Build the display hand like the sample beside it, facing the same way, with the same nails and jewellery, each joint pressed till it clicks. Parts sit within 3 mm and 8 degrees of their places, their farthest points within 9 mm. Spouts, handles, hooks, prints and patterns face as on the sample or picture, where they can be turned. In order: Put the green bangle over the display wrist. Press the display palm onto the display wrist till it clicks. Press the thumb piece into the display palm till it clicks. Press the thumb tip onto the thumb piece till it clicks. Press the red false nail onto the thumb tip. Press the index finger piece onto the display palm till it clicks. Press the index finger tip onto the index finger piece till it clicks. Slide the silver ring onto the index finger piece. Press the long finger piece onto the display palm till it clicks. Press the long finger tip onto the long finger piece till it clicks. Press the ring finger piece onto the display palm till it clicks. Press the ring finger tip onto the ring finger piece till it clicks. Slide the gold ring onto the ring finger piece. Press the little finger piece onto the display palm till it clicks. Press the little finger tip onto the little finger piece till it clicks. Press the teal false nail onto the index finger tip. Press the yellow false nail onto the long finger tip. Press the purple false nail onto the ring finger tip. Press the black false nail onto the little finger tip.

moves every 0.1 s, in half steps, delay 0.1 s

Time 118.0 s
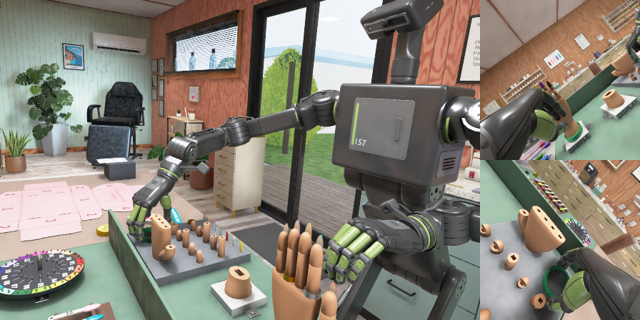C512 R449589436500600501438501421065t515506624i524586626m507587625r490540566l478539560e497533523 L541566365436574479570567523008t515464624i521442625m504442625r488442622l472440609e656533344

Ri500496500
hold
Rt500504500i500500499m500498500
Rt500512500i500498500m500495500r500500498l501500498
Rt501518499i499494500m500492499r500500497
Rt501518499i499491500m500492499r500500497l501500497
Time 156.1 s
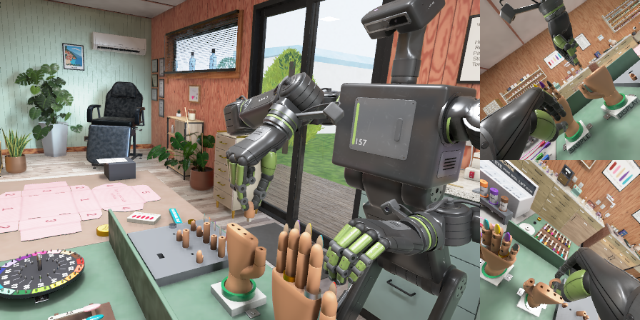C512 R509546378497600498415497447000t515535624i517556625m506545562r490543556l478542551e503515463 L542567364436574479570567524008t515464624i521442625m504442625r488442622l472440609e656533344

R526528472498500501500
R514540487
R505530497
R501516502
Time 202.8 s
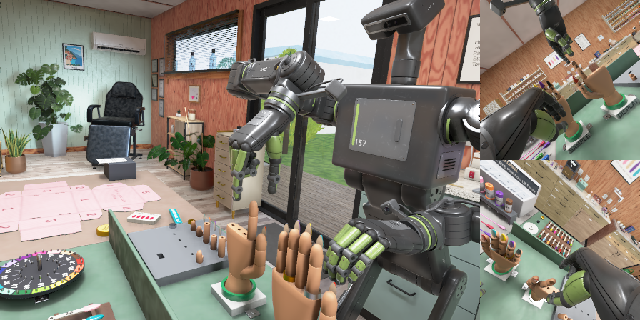C512 R509539380505600502415505447046t515506627i515590627m506544574r490540565l478539559e502491466 L541567365436574479570567523008t515464624i521442625m504442625r488442622l472440609e656533344

hold
hold
hold
Rt500499500
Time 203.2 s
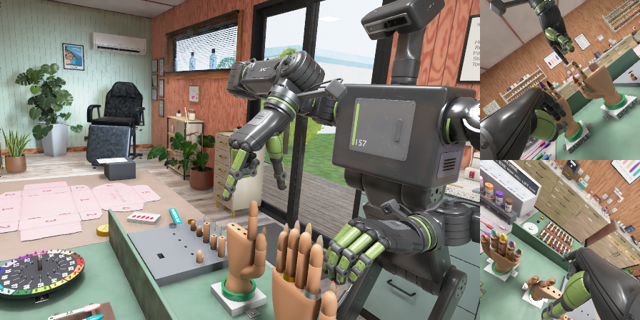C512 R509539380505600502415505447071t515489623i515605624m506544574r490540566l478539560e502491466 L541567365436574479570567523008t515464624i521442625m504442625r488442622l472440609e656533344

R499494502t500510502i500491502
R499486504t500516500i499483498
R497480510498498499500t500515499
R491486520496496499500t500510494i500488489
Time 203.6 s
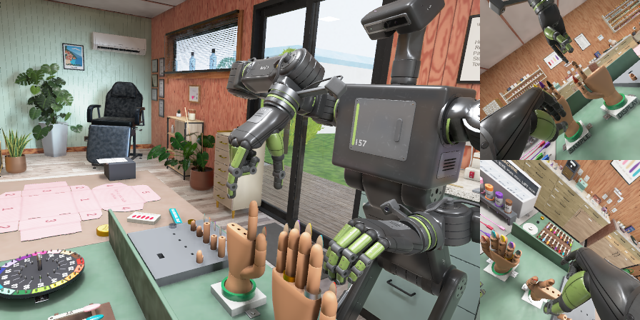C512 R508538380505600502415505447051t515501624i515591624m506544574r490540566l478539560e502490466 L541567365436574479570567523008t515464624i521442625m504442625r488442622l472440609e656533344

R481500532497494497500t501510488i502488485
R469518546495492497500t501510485i502489487
R462530556493490496500t501511488i501490493e467520572
R458538563493488496500t500506496i499502500
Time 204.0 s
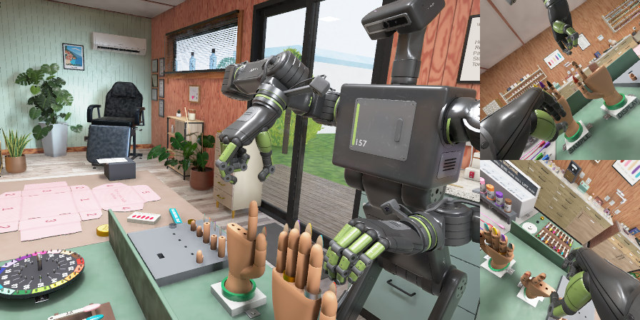C512 R503539387507600499418505443030t516514610i517576608m506544574r490540566l478539560e498492475 L541567365436574479570567523008t515464624i521442625m504442625r488442622l472440609e656533344

R457540567493488496500t500506498i500497499m500500499r500500499l501500499
R456542571493486496500i500497500m500499500r499500500l501500500
R454542571491486496500t501503499m500500501
R455542569491486496500t500500499i500498499m500500501r500500501
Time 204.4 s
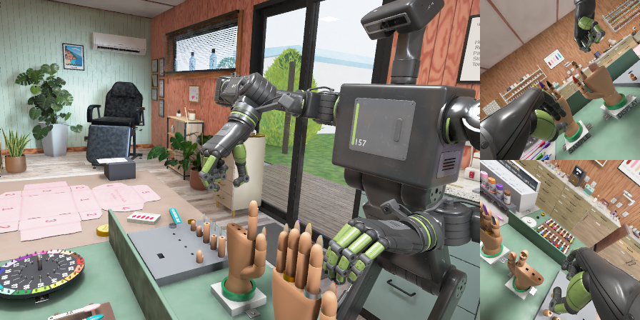C512 R494548401510599494424504435021t516522607i517572608m506543574r490540566l479539559e491499494 L541567365436574479570567523008t515464624i521442625m504442625r488442622l472440609e656533344

R455540569493486496500t500506498i501492497m500500498r500501498l500500498e498528593
R455540569493486494500t500501500i500499500m500500499r501500500l500500501
R455540569493488494500t500502500i500497500m500500499r500500499l500500499
R453544568493488494500t500498501i499504502m500500501r500500501l500500501
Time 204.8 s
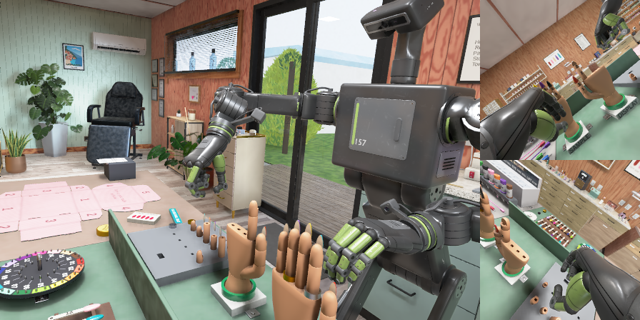C512 R484558415515598490432503427016t516525606i517568607m506543573r490540565l479539559e491505514 L541567365436574479570567523008t515464624i521442625m504442625r488442622l472440609e656533344

R453542568493486494500
R455540569493486494500
R455540567493486494500i500501500
R453540566493488494500
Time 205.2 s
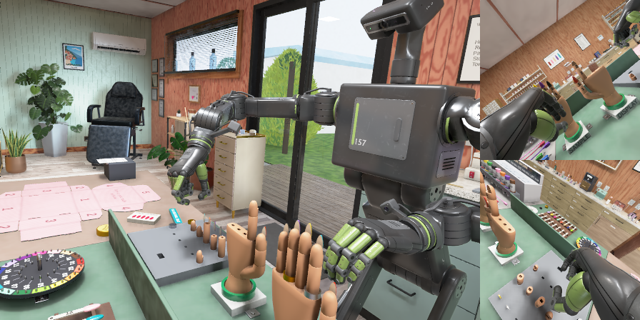C512 R474567429521597486439502420019t516523606i517571608m506543574r490540566l478539560e494511529 L541567365436574479570567523008t515464624i521442625m504442625r488442622l472440609e656533344

R453542566493488494500
R453542566493486494500
R456540565495486495500
R459536560495488495500
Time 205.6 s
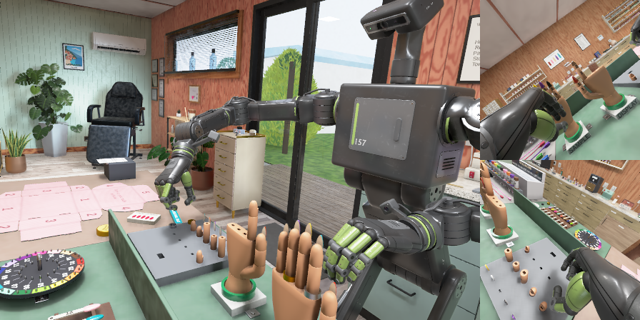C512 R464576443528595484447501415019t516523606i517571608m506543574r490540566l478539560e498516538 L541567365436574479570567523008t515464624i521442625m504442625r488442622l472440609e656533344

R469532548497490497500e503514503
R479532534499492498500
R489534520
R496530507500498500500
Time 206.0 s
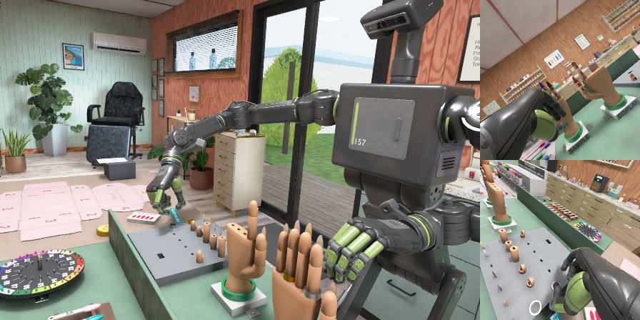C512 R458584452532593483453500412019t516523606i517571608m506543574r490540566l478539560e499519539 L541566365436574479570567523008t515464624i521442625m504442625r488442622l472440609e656533344

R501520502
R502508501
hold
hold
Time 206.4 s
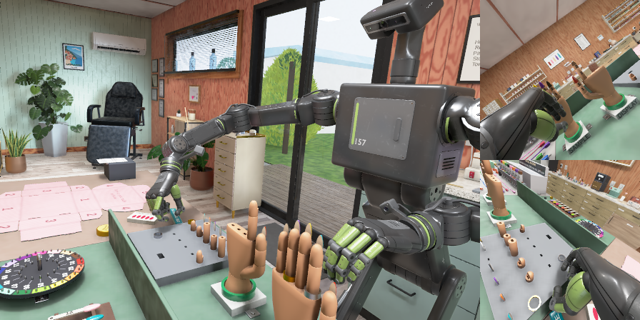C512 R458588452532593483454500411019t516523606i517571608m506543574r490540566l478539560e499522538 L541567365436574479570567523008t515464624i521442625m504442625r488442622l472440609e656533344

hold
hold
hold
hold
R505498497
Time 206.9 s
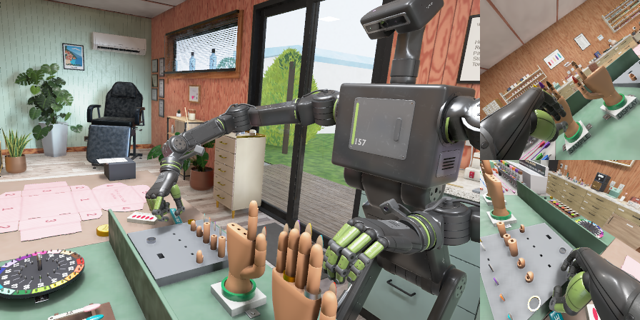C512 R458588452532593483454500411019t516523606i517571608m506543574r490540566l478539560e499522538 L541567365436574479570567523008t515464624i521442625m504442625r488442622l472440609e656533344

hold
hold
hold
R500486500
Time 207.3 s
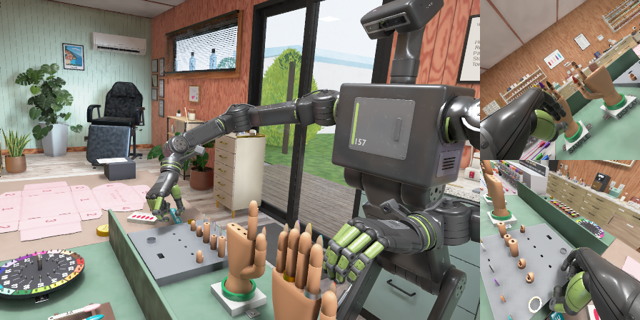C512 R458588452532593483454500411019t516523606i517571608m506543574r490540566l478539560e499522538 L541567365436574479570567523008t515464624i521442625m504442625r488442622l472440609e656533344

R499476496500502500500
R496474484498504499500
R495480474500508500500
R488486460500514500500
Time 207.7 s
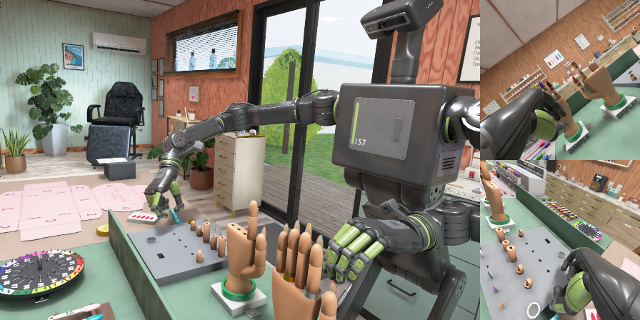C512 R457584450532593482452500412019t516523606i517571608m506543574r490540566l478539560e499521538 L541566365436574479570567523008t515464624i521442625m504442625r488442622l472440609e656533344

R485492448500518500500
R481494439500520500500
R481494437499520502500e482492452
R484496444498518501500e483488454
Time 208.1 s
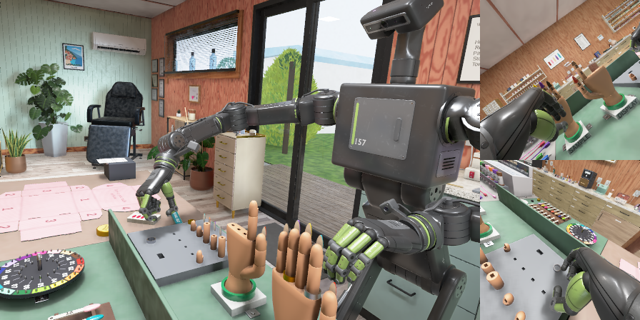C512 R453583438529593479440501420019t516523606i517571608m506543574r490540566l478539560e496520531 L541567365437574479570567523008t515464624i521442625m504442625r488442622l472440609e656533344

R487498457498514499500e489496462
R493508471500510500500
R496520482500506500500
R500524494
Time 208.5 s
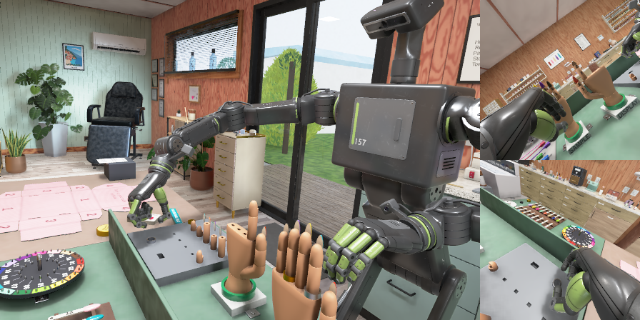C512 R451584429527593476433500426019t516523606i517571608m506543574r490540566l478539560e493519522 L541566365436574479570567523008t515464624i521442625m504442625r488442622l472440609e656533344

R501518498499502502500
R502510501
hold
hold
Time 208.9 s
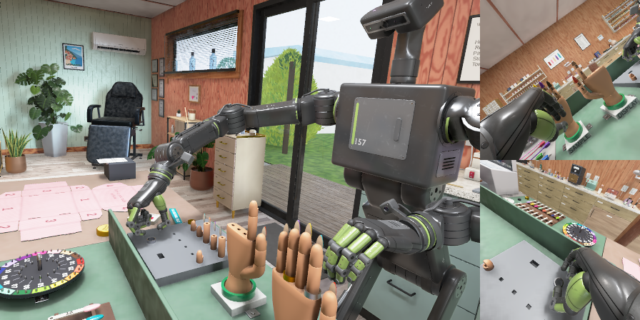C512 R450588429526593475432500427019t516523606i517571608m506543574r490540566l478539560e493521521 L541567365436574479570567523008t515464624i521442625m504442625r488442622l472440609e656533344

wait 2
R499504502
R499512502
R499522502
R501528504
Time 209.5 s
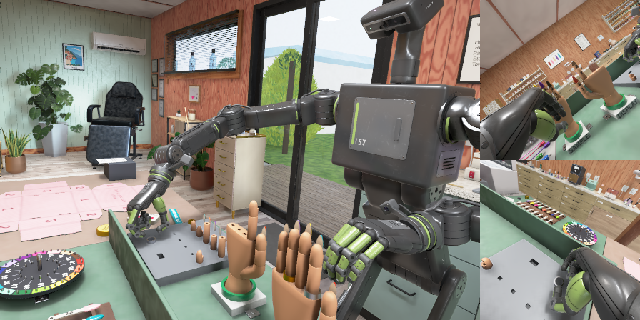C512 R450590429526593475432500426019t516523606i517571608m506543574r490540566l478539560e493522520 L541567365436574479570567523008t515464624i521442625m504442625r488442622l472440609e656533344

R501524502
R501516502
hold
R502506501
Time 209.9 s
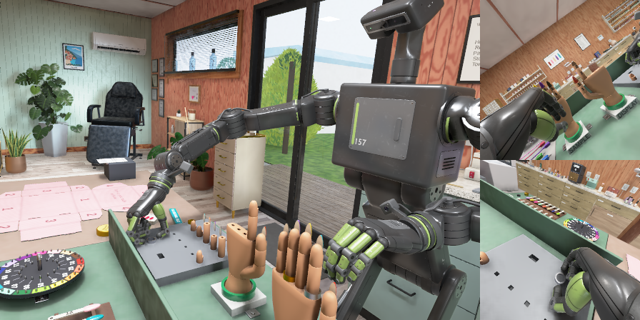C512 R450594429526593475432500427019t517523606i517571608m506543574r490540566l478539560e494525519 L541566365436574479570567523008t515464624i521442625m504442625r488442622l472440609e656533344

hold
hold
Rt500504501i500495500
hold
Ri501495500
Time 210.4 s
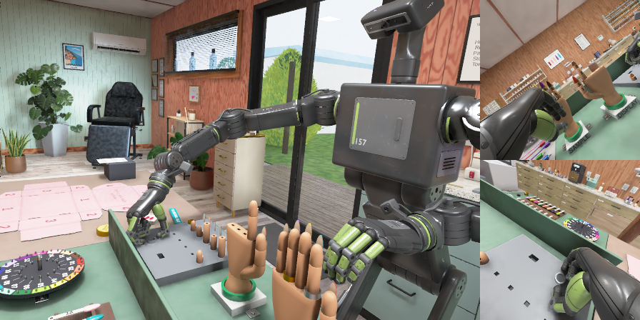C512 R450594429526593475432500427018t517524606i517570608m506543574r490540566l478539560e494525519 L541567365436574479570567523008t515464624i521442625m504442625r488442622l472440609e655533344

Ri501495500
Rt500503500i501495500
Ri500495500
Rt499504501i500495500
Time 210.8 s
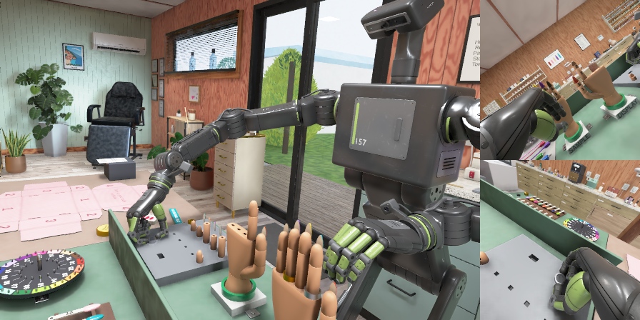C512 R450594429526593475432500427011t518527606i518563608m506543574r490540566l478539560e494525519 L541567365436574479570567523008t515464624i521442625m504442625r488442622l472440609e655533344

Rt499500500i500498499
Rt500503499i501497498m500500498r500500498l500500498
Rt500505498i501495496m500500497r500500497l501500497
R503502503i501495497m500500497r500500497
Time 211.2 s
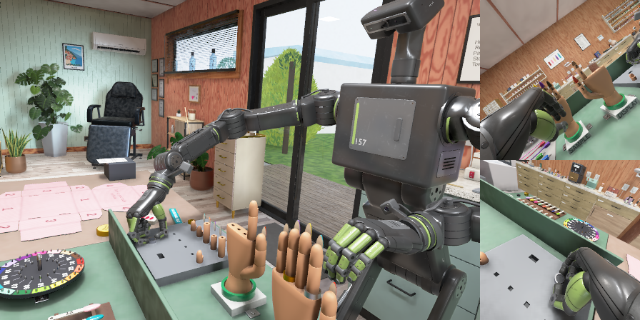C512 R450594429526593475432500426009t518528606i518561608m506543574r490540565l478539559e494525519 L541567365436574479570567523008t515464624i521442625m504442625r488442622l472440609e656533344

R503492503t499503499i501494497m500500497r500500497l501501497
R504478499m500500497r500500497
R515460491t499501499i501494498m500500497r500500497l500500498
R528450480500502500500t499499499i500496498m500500497r500500497l500500498
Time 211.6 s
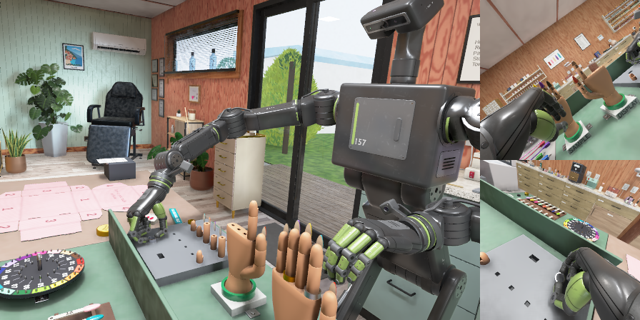C512 R450593429526593476432500426008t518530606i518562608m506543569r490540561l479540555e494524519 L541567365437574479570567523008t515464624i521442625m504442625r488442622l472440609e656533344

R544448468500504500500i500497499m500500497r500501498e492456500
R555448457500506500500m500501498l500501499e490456489
R563444448499508498500m500501500r500502500
R569440444499508498500t500502499i500497499
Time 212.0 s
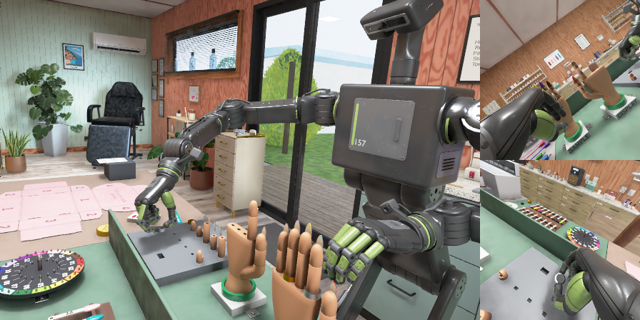C512 R458583423525593475430500428009t517528606i518562608m506544566r490541559l479540553e492516520 L541567365436574479570567523008t515464624i521442625m504442625r488442622l472440609e656533344

R571442444501508498500t501503499i501496499
R569442444500508500500m500500499r499500499
R569440444498508499500t500503499i501494498m500500498l500501499e494474461
R568442446499508498500t500503498i501493497r500501498
